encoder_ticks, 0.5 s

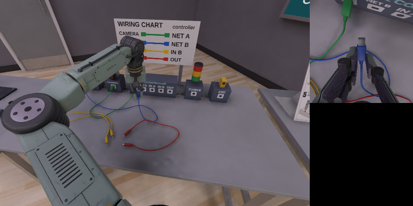R joints -59 103 83 88 -98 -91 -40, 796 132 81, 14 1 -99, 17 -99 2, 15. Torso joints 567. Base. Camera 240 6 505, 76 6 -65, 8 -100 0
1377,3217,2989,3049,932,1017,1593,15,567,0,0,2048

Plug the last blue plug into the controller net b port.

1504,3193,3029,2845,920,958,1830,0,568,0,0,2048
